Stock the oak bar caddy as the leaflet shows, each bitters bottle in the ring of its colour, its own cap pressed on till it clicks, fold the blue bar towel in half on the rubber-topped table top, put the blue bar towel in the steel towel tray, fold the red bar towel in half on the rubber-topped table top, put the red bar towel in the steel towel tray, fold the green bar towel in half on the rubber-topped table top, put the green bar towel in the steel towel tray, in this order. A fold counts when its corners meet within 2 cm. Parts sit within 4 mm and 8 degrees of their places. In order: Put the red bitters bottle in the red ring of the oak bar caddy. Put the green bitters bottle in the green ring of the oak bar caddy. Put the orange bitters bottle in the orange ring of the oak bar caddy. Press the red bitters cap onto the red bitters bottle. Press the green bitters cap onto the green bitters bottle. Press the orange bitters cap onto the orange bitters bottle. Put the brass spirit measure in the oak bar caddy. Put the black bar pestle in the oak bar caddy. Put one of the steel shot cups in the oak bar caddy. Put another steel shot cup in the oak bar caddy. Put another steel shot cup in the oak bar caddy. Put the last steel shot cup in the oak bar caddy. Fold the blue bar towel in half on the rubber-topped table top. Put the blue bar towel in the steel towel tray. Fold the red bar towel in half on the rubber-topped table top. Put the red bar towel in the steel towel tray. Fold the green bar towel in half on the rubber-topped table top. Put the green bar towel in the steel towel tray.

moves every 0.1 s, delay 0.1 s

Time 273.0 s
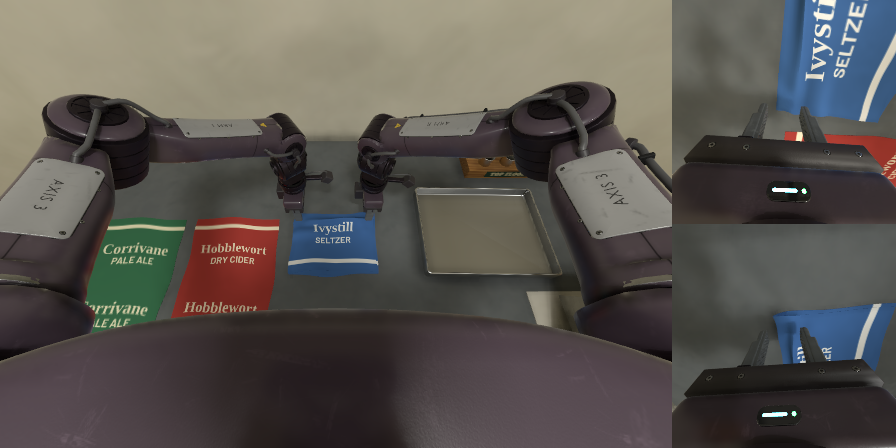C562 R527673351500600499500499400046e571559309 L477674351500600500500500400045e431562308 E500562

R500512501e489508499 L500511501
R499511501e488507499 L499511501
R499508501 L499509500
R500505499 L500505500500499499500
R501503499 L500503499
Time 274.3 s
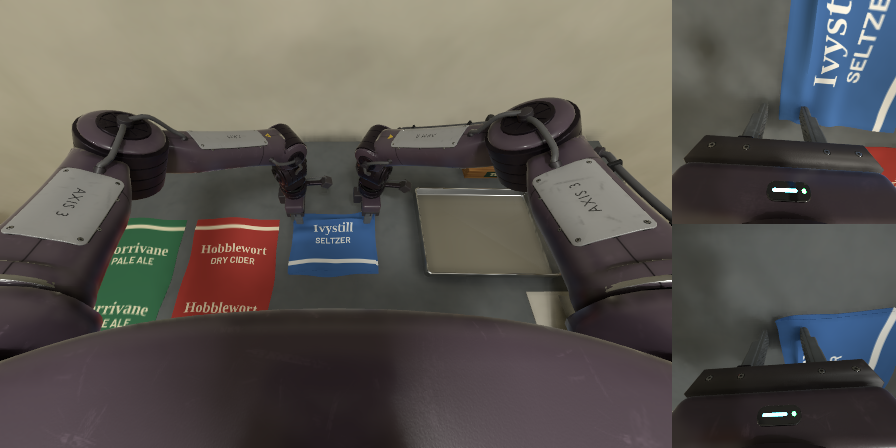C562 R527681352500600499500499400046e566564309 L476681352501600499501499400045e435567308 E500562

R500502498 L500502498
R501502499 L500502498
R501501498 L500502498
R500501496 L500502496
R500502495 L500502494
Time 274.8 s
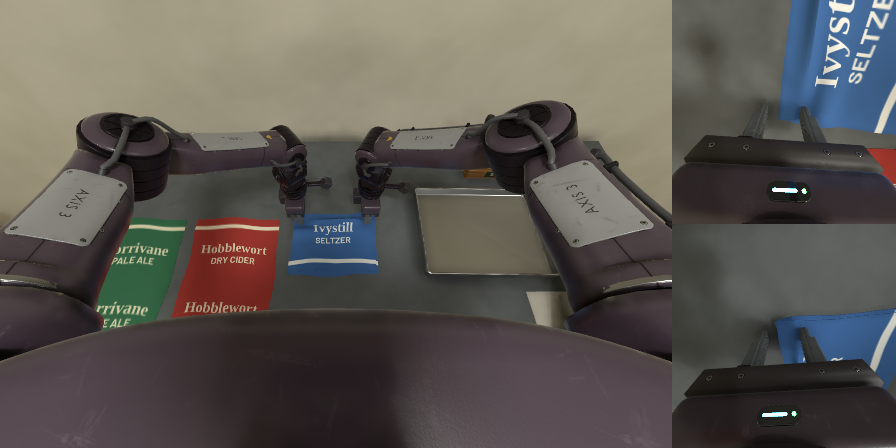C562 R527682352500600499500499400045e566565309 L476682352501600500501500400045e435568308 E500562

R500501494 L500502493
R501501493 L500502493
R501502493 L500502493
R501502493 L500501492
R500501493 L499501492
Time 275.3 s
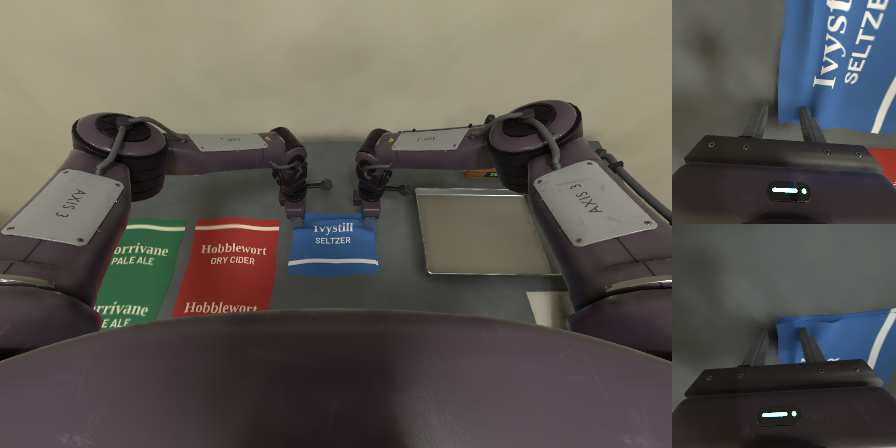C562 R527682350500600500500500400045e567564308 L477682350501600500501500400045e434567308 E500562

R500501494 L499502494
hold
hold
hold
R500501497500500501494 L500501496500500500494
R500501496
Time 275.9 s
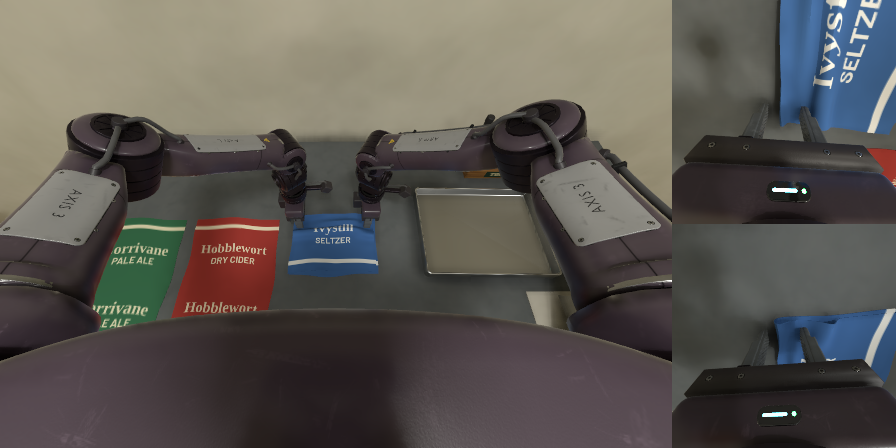C562 R527682349501600500500500400045e568564309 L477682349501600500501500400045e433567307 E500562

R500501495500500500492 L500502496500500500492
R500501495 L500502495
R500501496501500500492 L499501494
R500501495 L499501496501500500492
R501501496501500500492 L500502495
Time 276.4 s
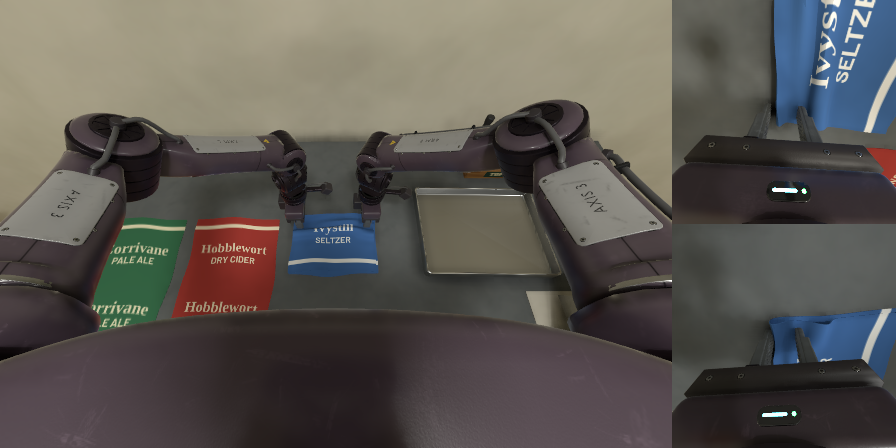C562 R527682348500600499500499400030e569564309 L477682348501600500501500400037e432567308 E500562

R500502495 L500502496500500500492
R500502496500500500495 L500502494500500500500
R500501495 L499502495501500500496
R500502495 L499502495500500500500
R500502495 L499502496500500500497
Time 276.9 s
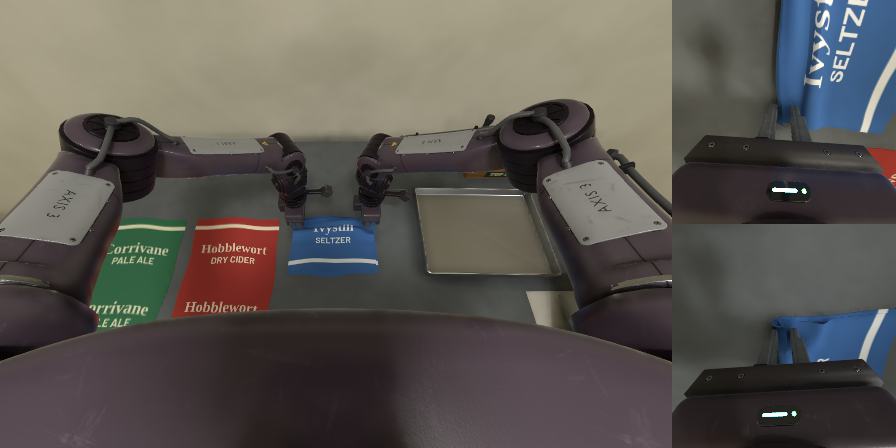C562 R527682347500600500500500400018e570564309 L477682346500600500500500400018e431567307 E500562

R501502494500500500493 L500502496500500500492
R501501495 L500501496
R501502495499500500495 L500502495499500500495
L499502496
R501503495499499500497 L499503495499500500497
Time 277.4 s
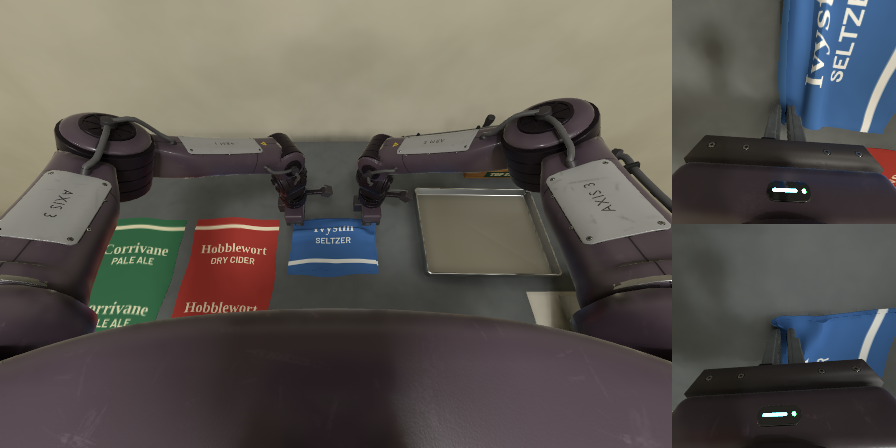C562 R527681346500600501500501400008e571564308 L477681346500600501500501400006e430567307 E500562

R501502495
R502503494498500500500 L500502494
hold
R502502495498500500497 L500503496499500500497
R502502497 L499502498
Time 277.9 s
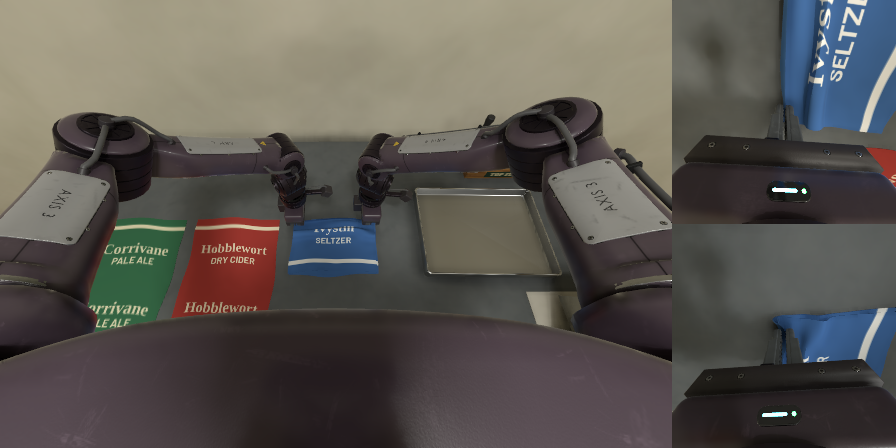C562 R527681346500600501501501400006e571563308 L477681346501600501500501400002e430567307 E500562

R502504496
R502504496499500499500 L499502498499500501500
R502504496499500499497
hold
hold
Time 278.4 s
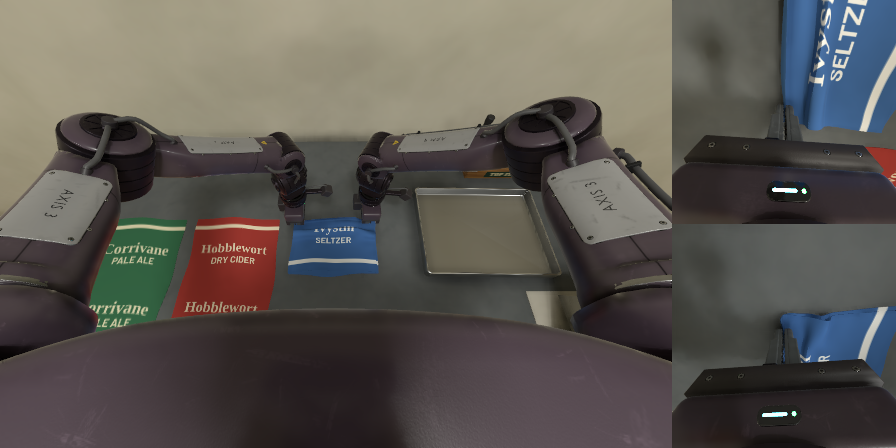C562 R526680347500600501500501400002e571563309 L477681346500600500500500400002e431567307 E500562

R502503495 L500501498
R503501495 L500499497
R503497494 L500495497
R502493494 L500490497
R501487495 L500486496
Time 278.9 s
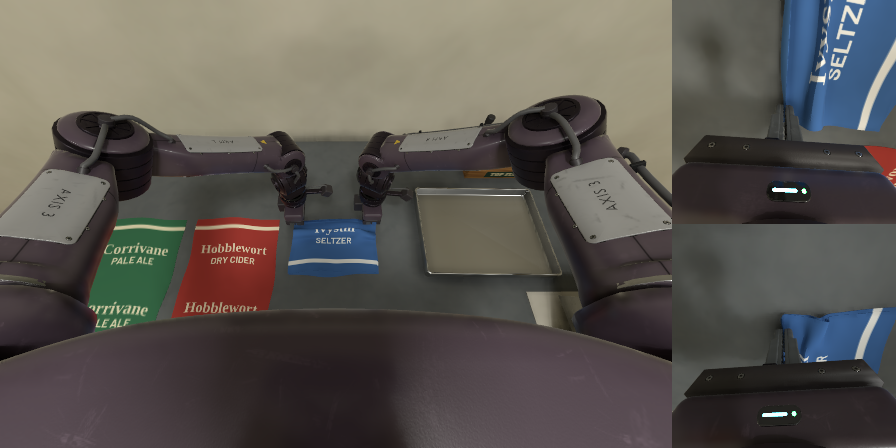C562 R527680345500600500500500400002e572563308 L477680345500600500500500400002e430566307 E500562

R501483494 L499483495
R501481493499500500500 L499480494
R501479492 L499478493
R502477490 L500477491
R502476488 L500476489
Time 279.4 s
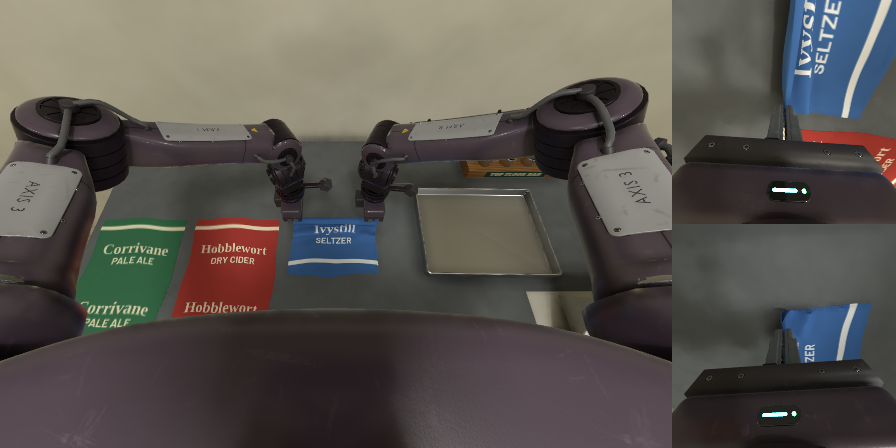C562 R527670342500600499500499400002e577557308 L477670343500600500500500400002e425561307 E500562

R501477486 L500477486
R501478485e507485499 L499477485
R501478485 L499478485499500501500e494487499
R500478485 L499478485e495487499
R501478485 L500478485e492489497
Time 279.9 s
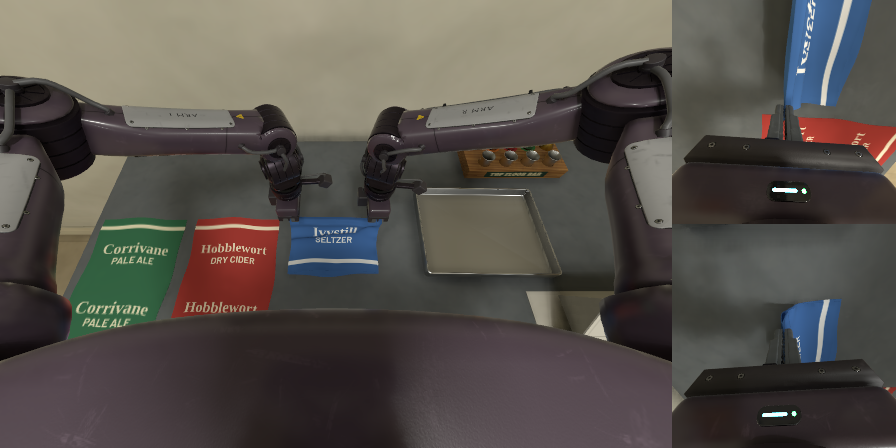C562 R528657335500600499500499400002e583549307 L477657336500600500500500400002e419554306 E500562

R501479484 L500479485e494490498
R501479484 L500479484
R501480483 L500479483
R501480482 L500480481
R501481481 L500481481
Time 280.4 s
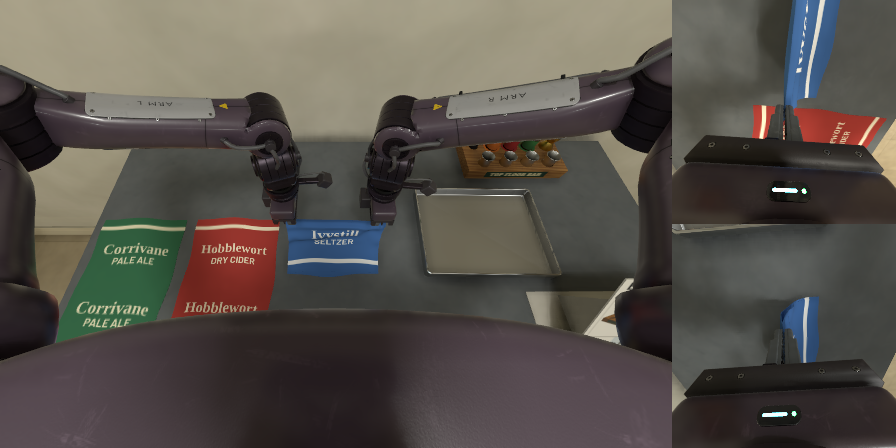C562 R528646327500600499500499400002e589542305 L477646327500600500500500400002e414548304 E500562

R500482481 L499482481e495486497
R500482480 L499482480e496479497
R501482480 L500481480e498476497
R501481481 L500481481e500478497
R501481483 L500481483e500482497
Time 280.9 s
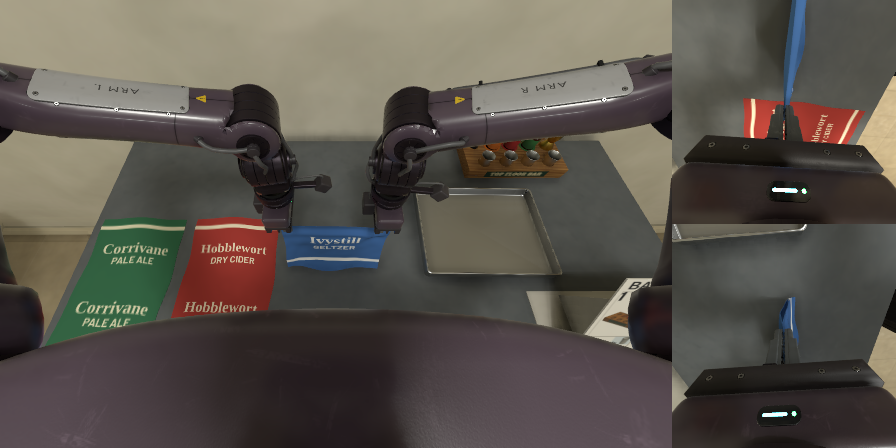C562 R528635317500600499500499400002e593537302 L477635317500600500500500400002e411539302 E500562

R501481486e499483497 L500481486e498482495
R500482490e497479497 L500482489e500480495
R500484492e498484497 L499484492e499484495
R500487493 L500486494
R501490496 L500489495
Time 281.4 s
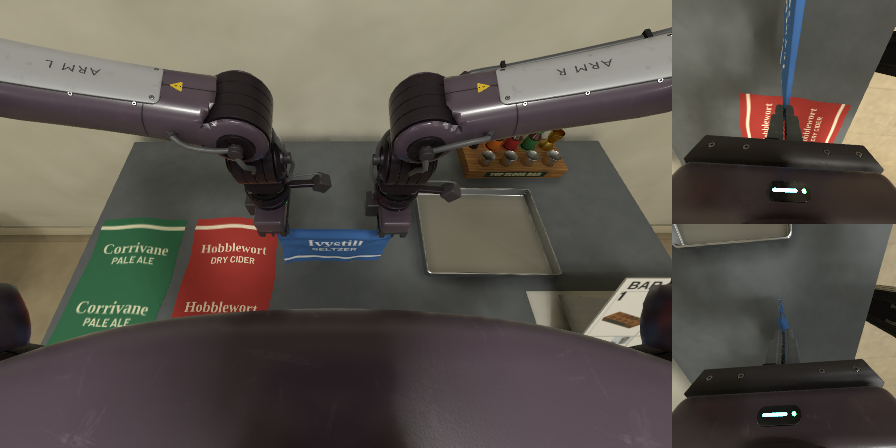C562 R528626311500600499500499400002e594529300 L477626311500600500500500400002e410529299 E500562

R501493497 L500493497
R500495498 L500496498
R500497499500500499500
hold
hold
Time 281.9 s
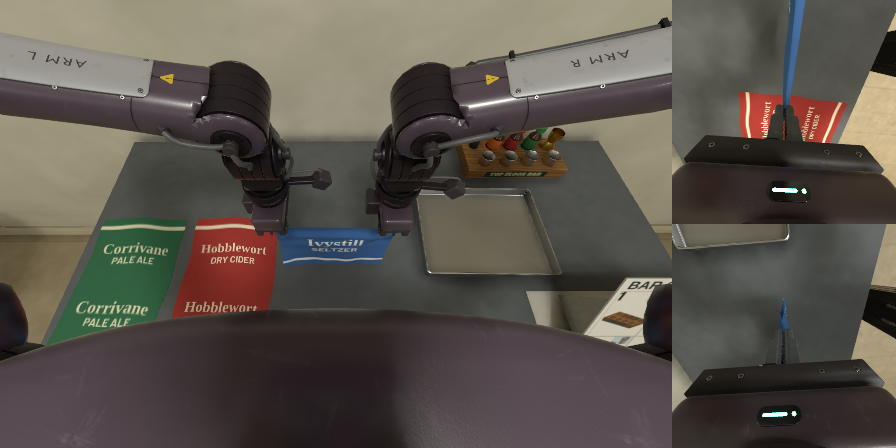C562 R528623310500600499500499400002e595527299 L477623311500600499500499400002e409527298 E500562

L500499499
hold
hold
hold
hold
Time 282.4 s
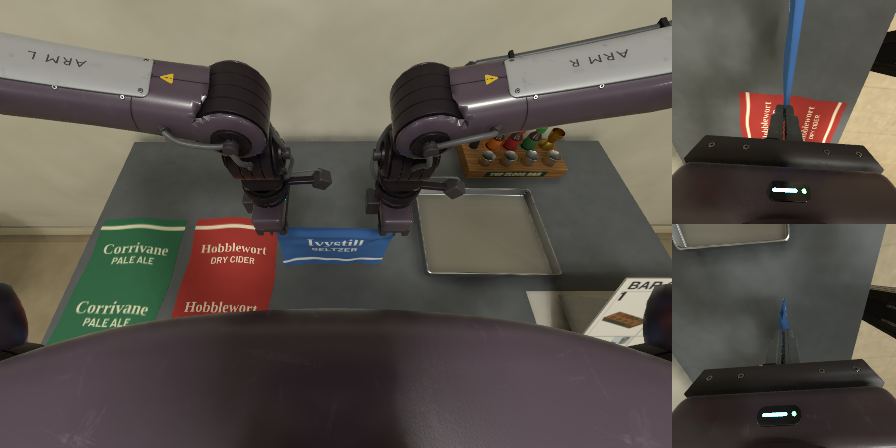C562 R528623310500600499500499400002e595527299 L477623311500600499500499400002e410527298 E500562

hold
hold
hold
hold
hold
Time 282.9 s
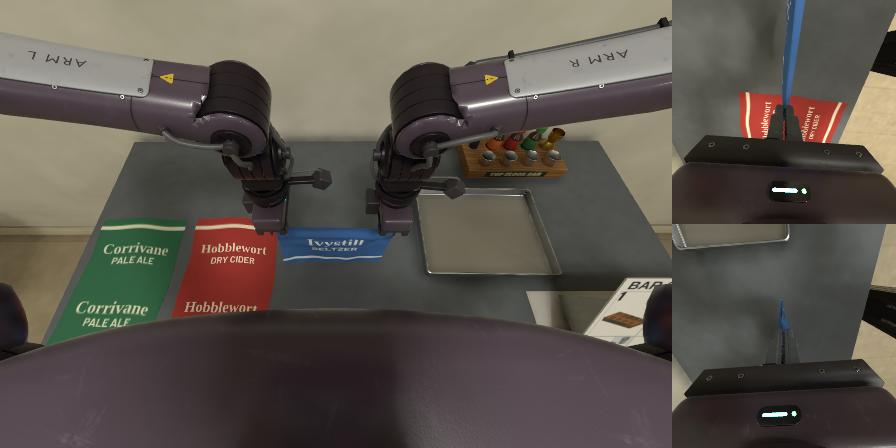C562 R528623310500600499500499400002e595527299 L477623311500600499500499400002e410527298 E500562

hold
hold
hold
hold
hold
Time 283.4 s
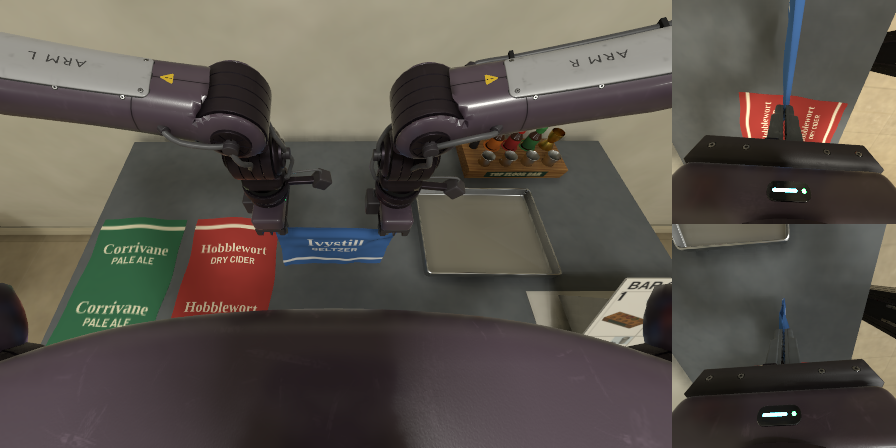C562 R528623310500600499500499400002e595527299 L477623311500600499500499400002e410527298 E500562

hold
hold
B500499500
B500494500
B500486500
B500478500
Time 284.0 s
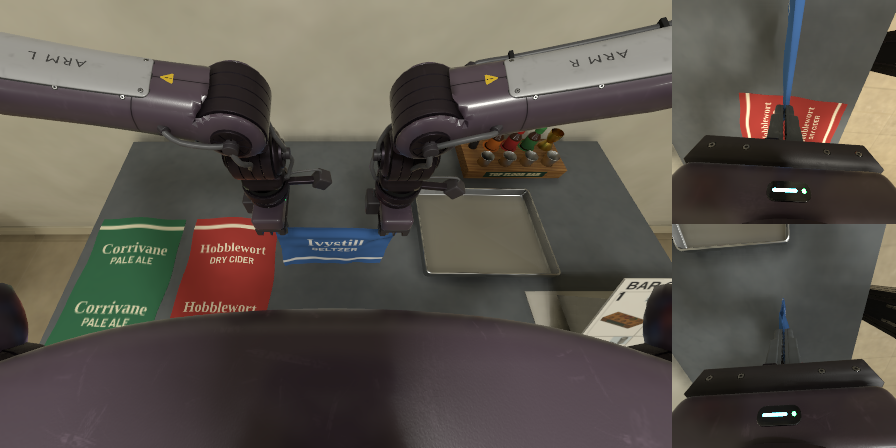C562 R528623310501600499500499400002e595527299 L477623311500600499500499400002e410527298 E500562

B500470500
B501463500
B501457500
B500451500
B500446501
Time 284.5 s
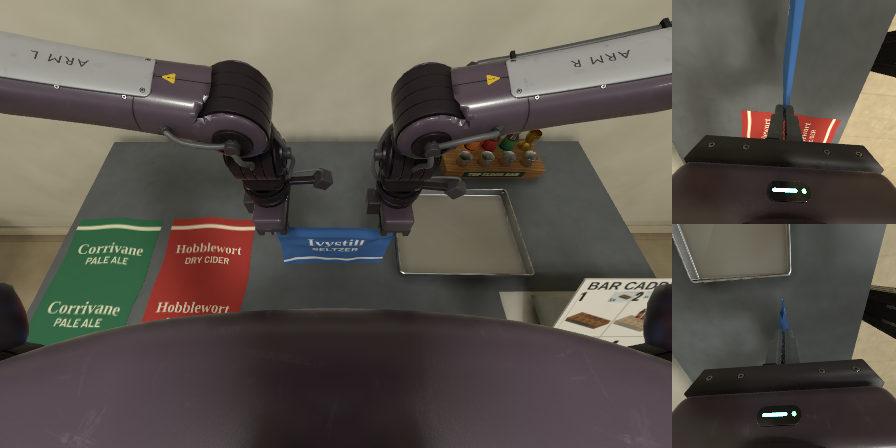C562 R528623310500600499500499400002e593527299 L477623311500600499500499400002e408527298 E500562

L500499498 B501442501
B501440500
R502500499 B500438500
B500437500
B501437500
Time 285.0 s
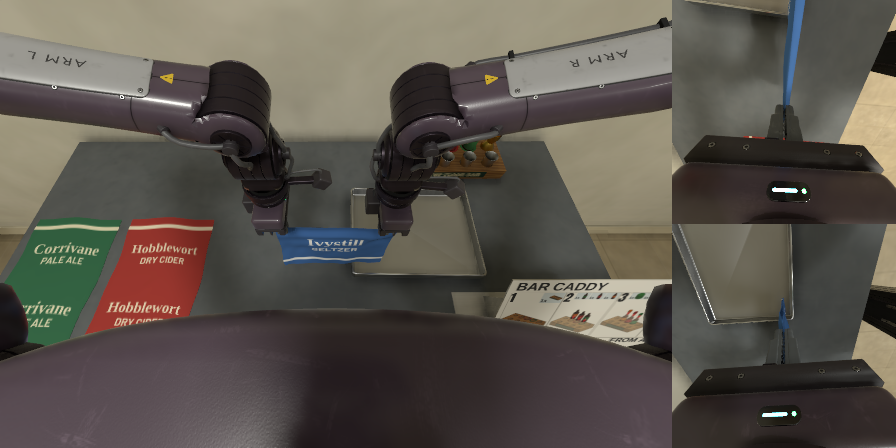C562 R528623310500600499500499400002e591527299 L477623311500600499500499400002e406527298 E500562

B501439500
B501441501
B501444501
B500449500
B500454500
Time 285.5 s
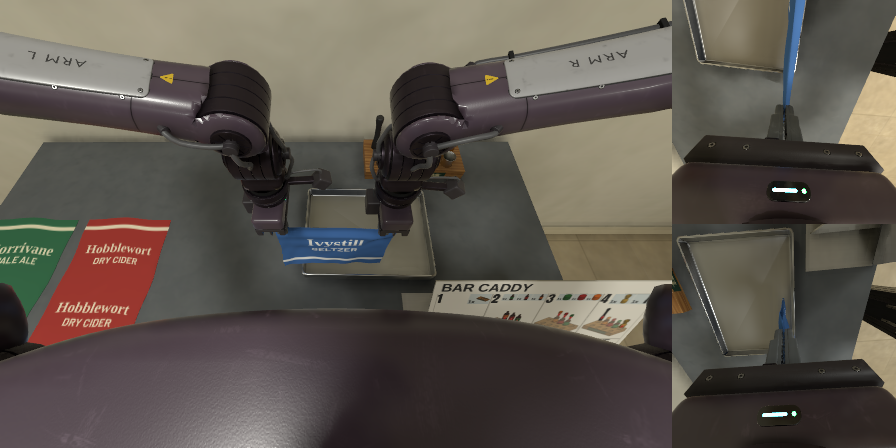C562 R527623310500600499500499400002e591527299 L476623311499600499500499400002e406527298 E500562

B500459500
B501466500
B501474500
B500482500
B500490500
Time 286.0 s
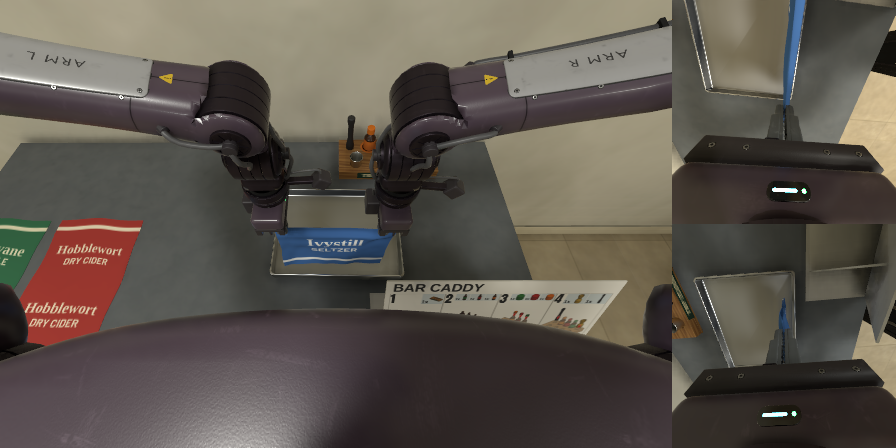C562 R527623310500600499500499400002e592527299 L476623311499600499500499400002e407527298 E500562

hold
hold
hold
hold
hold
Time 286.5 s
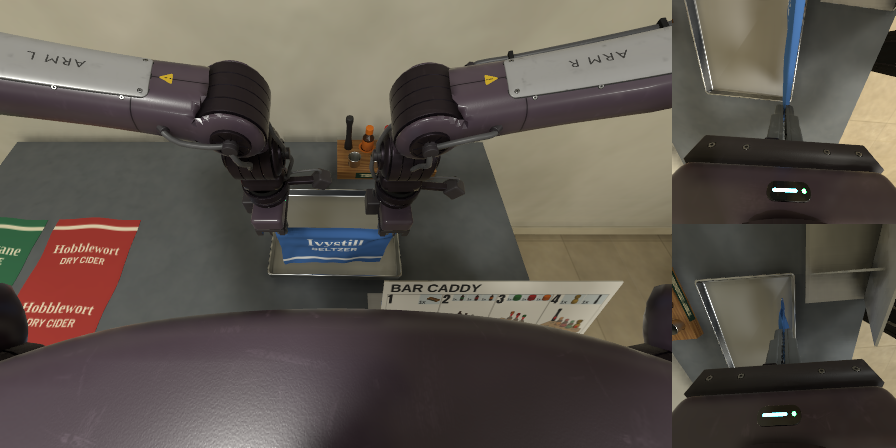C562 R528623310500600499500499400002e595527299 L477623311500600499500499400002e410527298 E500562

hold
hold
hold
hold
hold
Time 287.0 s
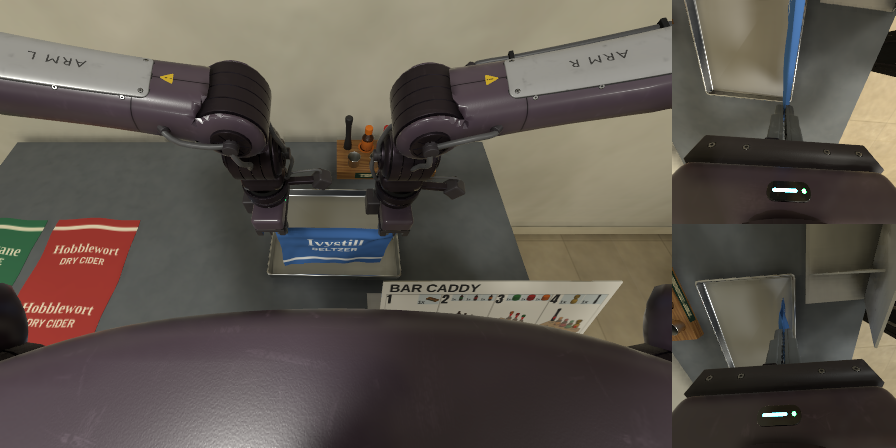C562 R528623310500600499500499400002e595527299 L477623311500600499500499400002e409527298 E500562

hold
R501501499 L501501499
R501502499 L501502499
R501505499500501500500 L501505500500501500500
R501508500501501500500 L501507500
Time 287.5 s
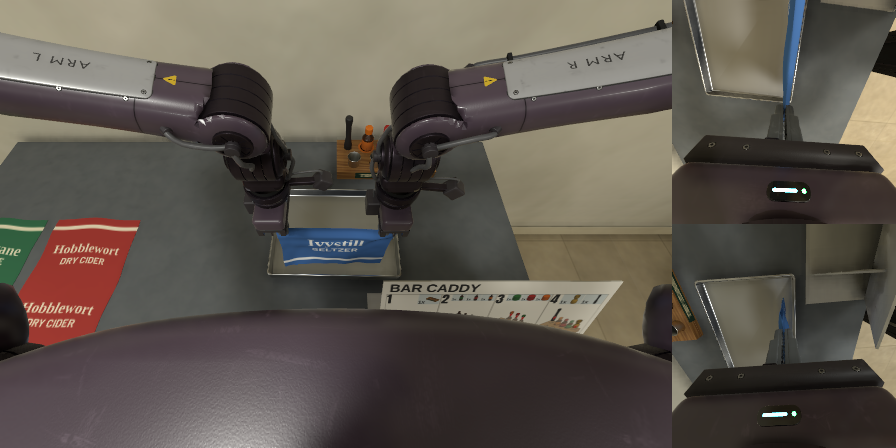C562 R528624310500600499500499400002e595527299 L477624311500600499500499400002e410527299 E500562

R502510501501501500500 L501510501501501500500
R502512502501502501500 L502513504501502500500
R502514506 L502515507
R502515510 L501515510
R501515513 L500514513
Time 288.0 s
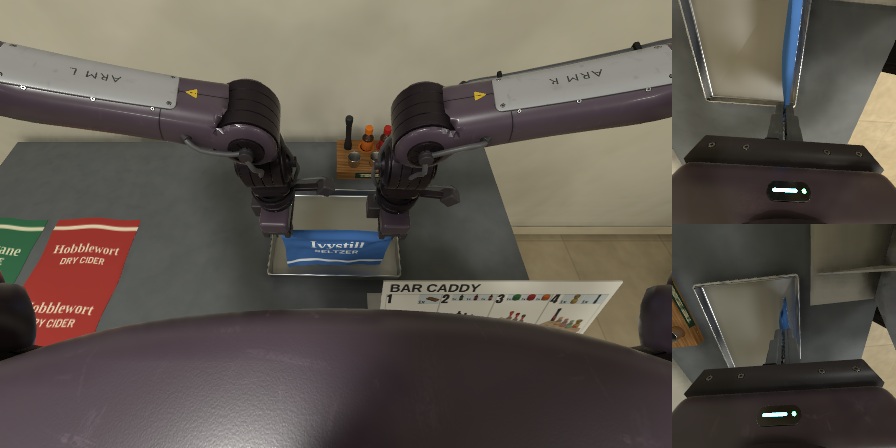C562 R529631313499600500497500400002e595531300 L478631314500600500498500400002e412531301 E500562

R500514515 L500514515
R500513516 L500513516
R501513516 L500512516
R501513515 L500513515
R501513515e490505505 L500514515e508504505
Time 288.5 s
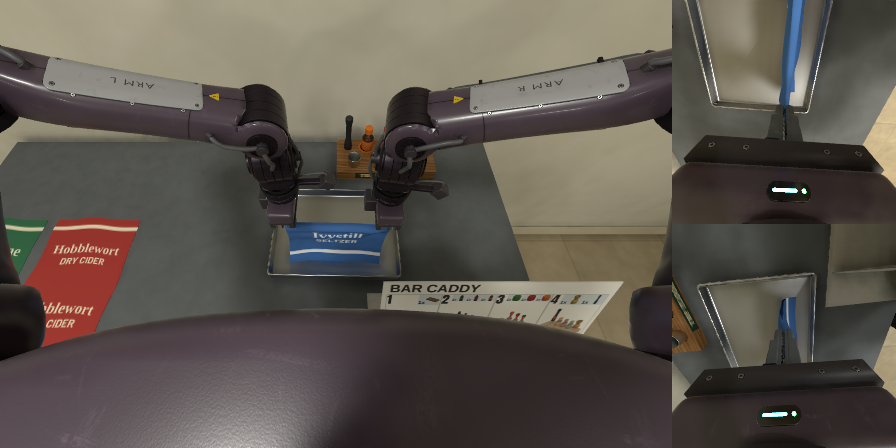C562 R529639322499600500497500400002e593536302 L478639322500600500498500400002e415535303 E500562

R500513515 L500514515
R500514515 L500513515
R501515514 L500514515
R501514515 L500515515
R501515514 L500515514
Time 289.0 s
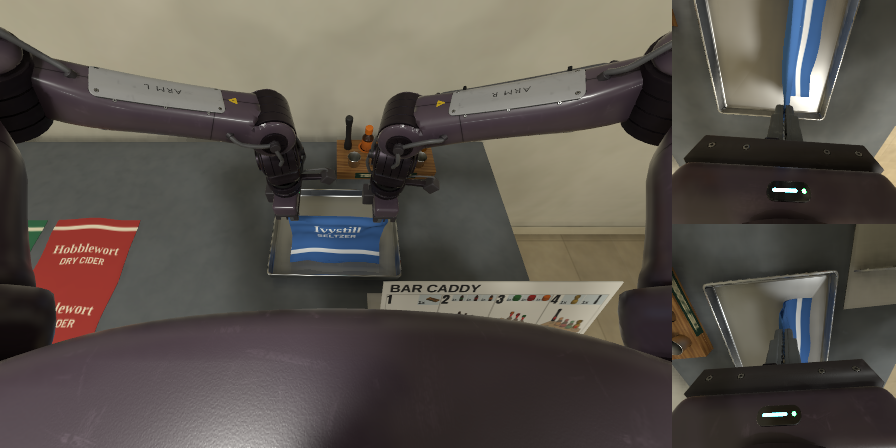C562 R529647330499600500498500400002e588540305 L478647332500600500498500400002e419539306 E500562

R500515514 L500514514
R500515514 L500515513
R501514514 L500515514
R501515513 L500515514
R500515514 L500514514
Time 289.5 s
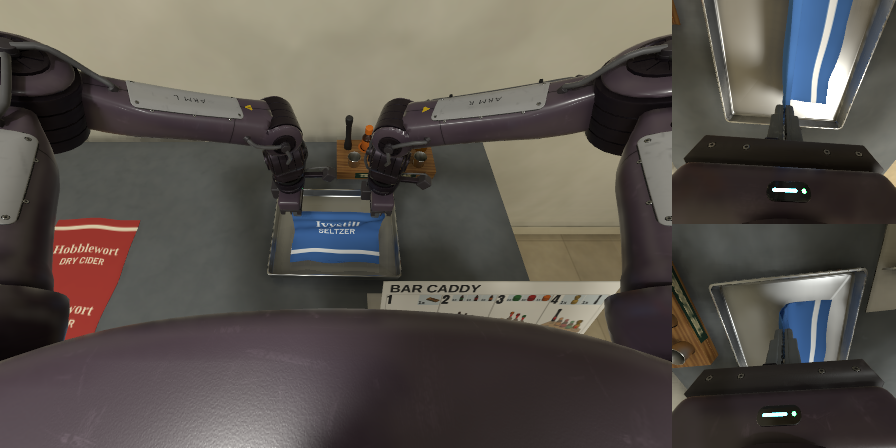C562 R529656339499600500498500400002e584545307 L478656340500600500498500400002e424545308 E500562

R500515513 L500515513
R501515514 L500515514
R501515513 L500515513
R500515513 L500515513
R500515513 L500515513
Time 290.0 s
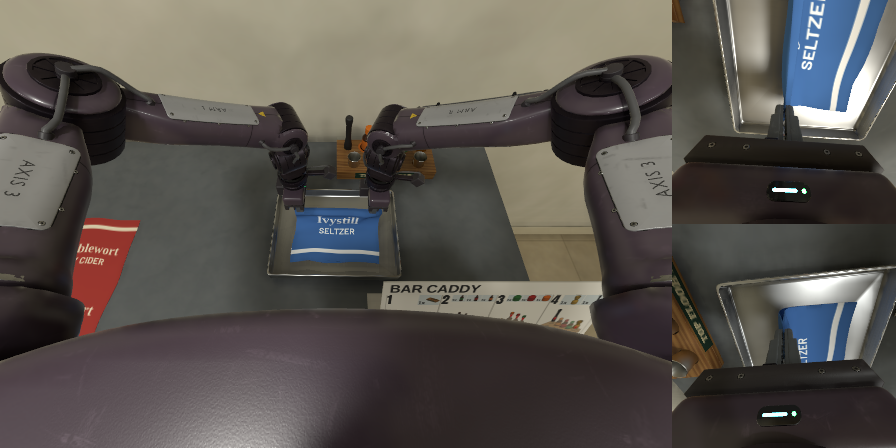C562 R529665347499600500498500400002e578551308 L479665348500600500498500400002e430551309 E500562

R500515514e481511503 L500515513
R501515513 L500515514
R500514513 L500514513
R500512511 L500512511
R500509509e487517499 L500510509
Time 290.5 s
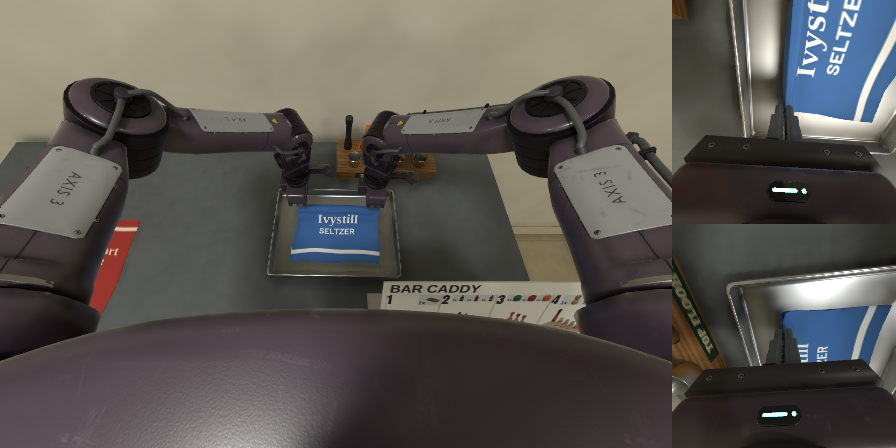C562 R530674355499600500497500400002e570557309 L479673356500600500498500400002e438558310 E500562

R501508507e490518498 L500508507
R501506504 L500506505
R500504502 L500504502
R501502501 L499501501
R501500500 L499500500
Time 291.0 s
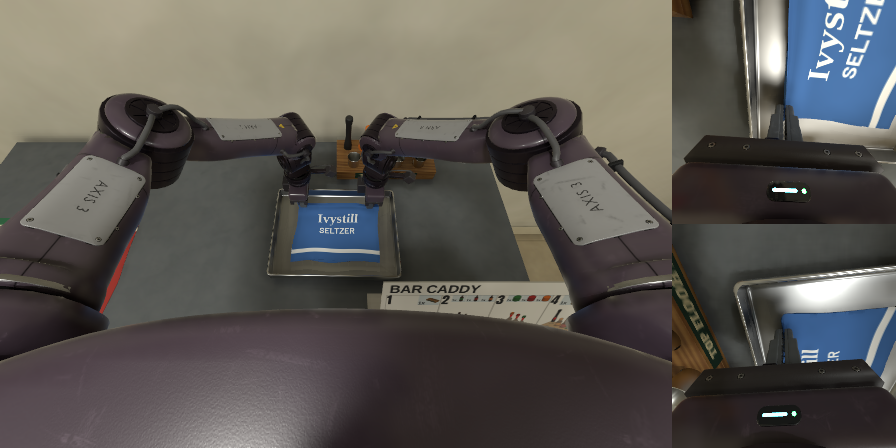C562 R529678358499600500498500400002e566564309 L479678359500600500498500400002e443563309 E500562

hold
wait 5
L499498498
hold
L499499498
hold
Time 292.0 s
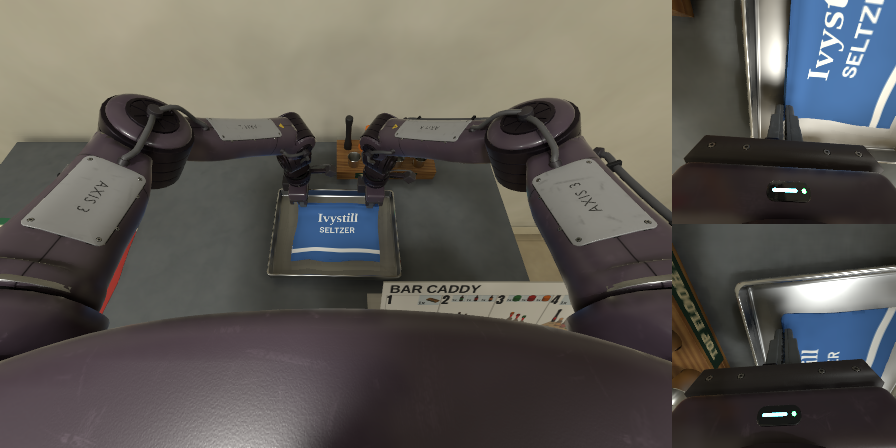C562 R530678359499600500498500400002e566564309 L479678360500600500498500400002e444563310 E500562

R500499499500500499524 L499499498500500500524
hold
L499499499
hold
hold
R500499498
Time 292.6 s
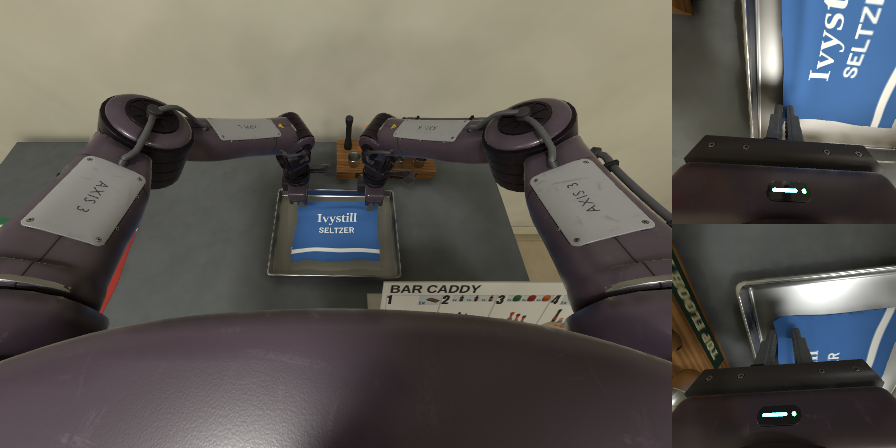C562 R530678359500600500497500400026e565564309 L478678360500600500498500400011e444563309 E500562

hold
hold
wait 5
R500497498 L500497498
R500494498 L500494498
R501489499 L500489499
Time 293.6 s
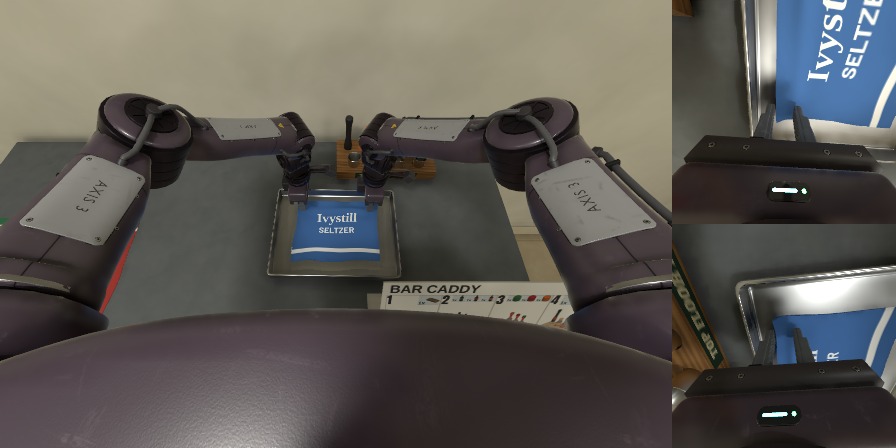C562 R529677358500600500498500400026e565564309 L479677359500600500498500400026e443563309 E500562

R501485498500500500503 L499484498500500500503
R501480497 L500479496
R500476493500499500509 L500476493500500500509
R500475485 L499476484
R501478476500500499515 L500479475500500500506
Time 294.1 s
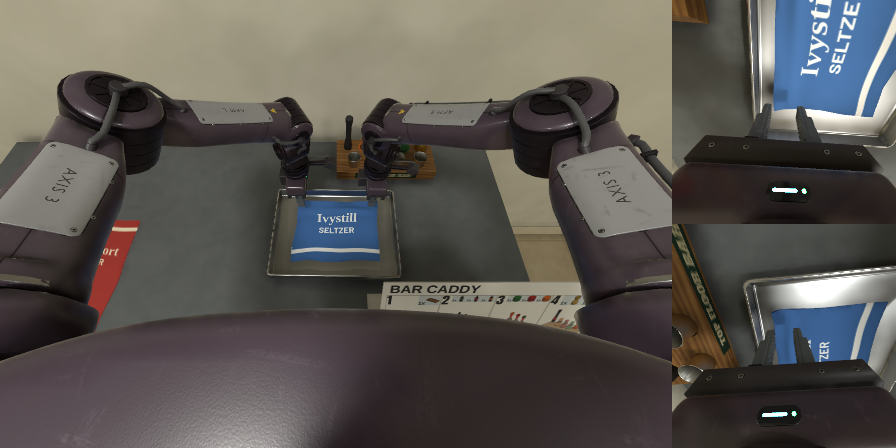C562 R530667357500600500498500400029e570558309 L479667357500600500498500400035e439556310 E500562

R500484469e517486497 L500485468
R500490464500500500506 L500490464500500500506
R501493463 L500493462
R501494463499500500506 L500494463500500500505
R500494464 L500494464
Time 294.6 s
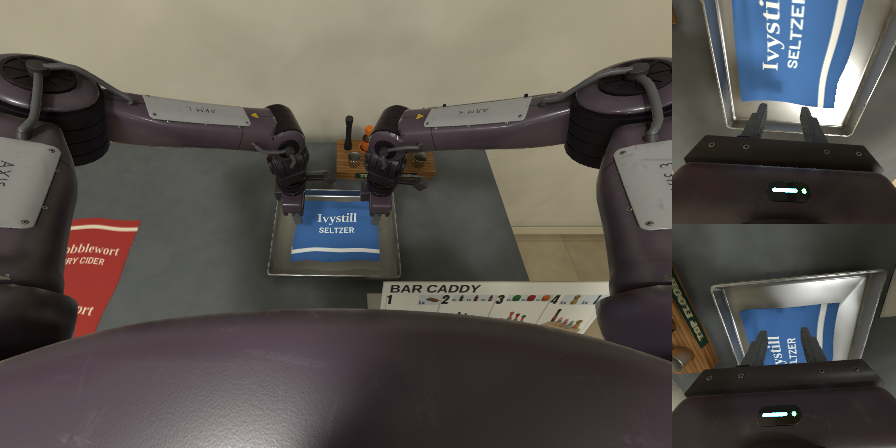C562 R530661339501600501498501400053e582551307 L479661340500600501498501400052e426550308 E500562

R500494465500500500504 L500494464499500500504
R500494469500500500500e509496497 L500495468
R500495473e505497498 L500496472500500500503
R500496479e505499498 L500496478
R500497484500500500503e502500499 L500497483
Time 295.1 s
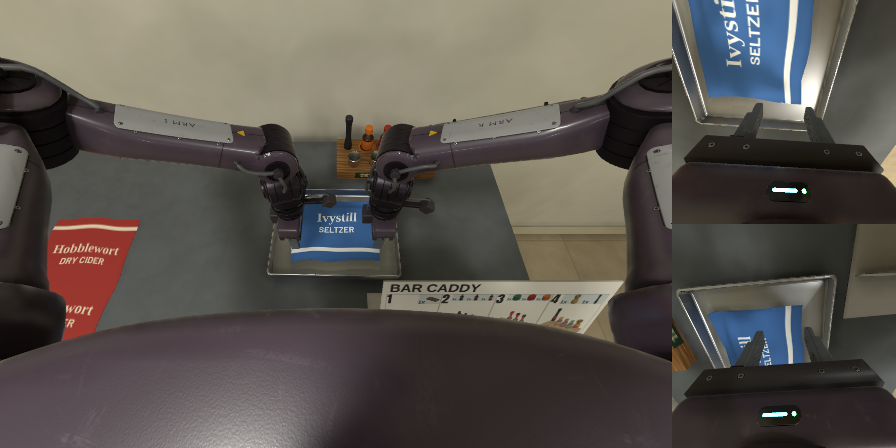C562 R530658323501600500498500400057e589549305 L479658323500600501498501400059e418550306 E500562

R500499488e500500500 L500499488
R500498493 L500498493
L500499496
R500499498
hold
